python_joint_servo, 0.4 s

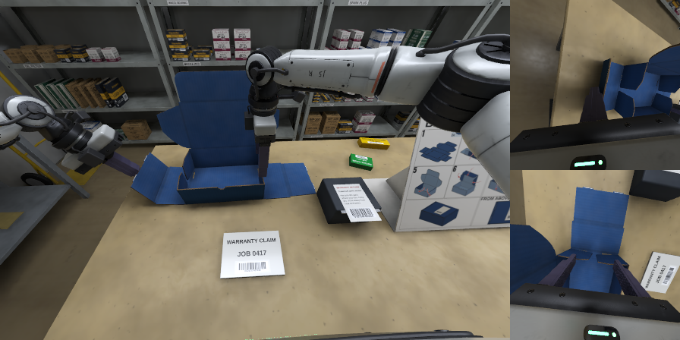R joints 104 11 -103 70 -74 84 -35, 535 -45 96, 2 0 -100, -100 -2 -2, 91. L joints 86 64 -88 84 -70 72 -142, 525 317 58, 14 -43 -89, 34 -83 45, 0. Torso joints 281. Base. Camera 148 -4 452, 70 -4 -71, -6 -100 0
right.servo_j([1.810, 0.200, -1.804, 1.218, -1.295, 1.473, -0.608])
right.gripper.move(0.091)
left.servo_j([1.509, 1.122, -1.539, 1.475, -1.215, 1.265, -2.474])
left.gripper.move(0.000)
torso.move(0.281)
base.move(0.000, 0.000, 0.000)

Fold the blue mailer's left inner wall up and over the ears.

right.servo_j([1.784, 0.194, -1.816, 1.203, -1.298, 1.464, -0.618])
right.gripper.move(0.093)
left.servo_j([1.599, 1.037, -1.508, 1.555, -1.249, 1.324, -2.500])
torso.move(0.279)
